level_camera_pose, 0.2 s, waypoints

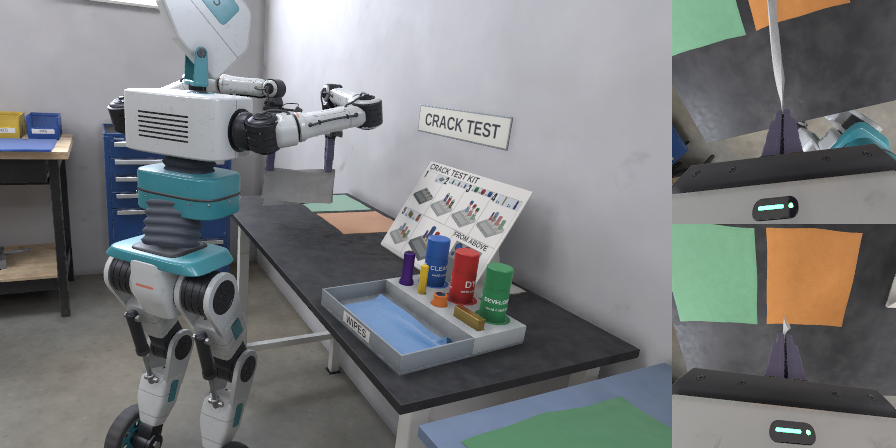R -5 308 1759, 1 100 -1, 31 -1 -95, 2. L -202 306 1698, -1 100 0, 32 0 -95, 2. Base. Camera 489, 2 28 96, 100 -8 0
R499577690501600499531499405002 L450577675499600500532500405002 B500500500

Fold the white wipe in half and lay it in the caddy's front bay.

R501576688501600499530499405002 L452576673499600499531500405001
